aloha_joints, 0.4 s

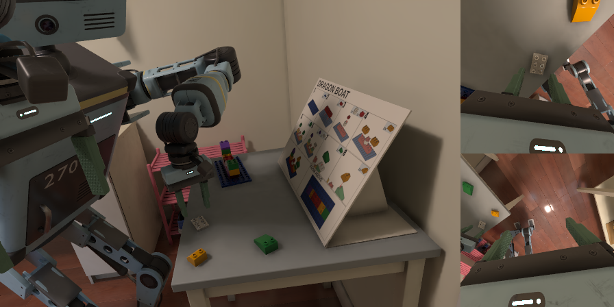R joints 13 133 35 112 129 -81 40, 443 -303 282, 0 0 -100, 0 -100 0, 110. L joints 132 20 -107 120 -90 74 53, 389 44 48, -1 0 -100, -71 -71 0, 49. Torso joints 291. Base. Camera 709 -466 423, -35 86 -39, 94 31 -15
[2.306, 0.352, -1.865, 2.086, -1.572, 1.296, 0.931, 0.44, 0.226, 2.325, 0.607, 1.957, 2.254, -1.411, 0.700, 1.00, 0.291, 0.000, 0.000, 0.000]

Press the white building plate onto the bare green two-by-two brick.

[2.258, 0.336, -1.898, 2.062, -1.630, 1.272, 0.936, 0.44, 0.227, 2.324, 0.607, 1.957, 2.254, -1.411, 0.700, 1.00, 0.290, 0.000, 0.000, 0.000]
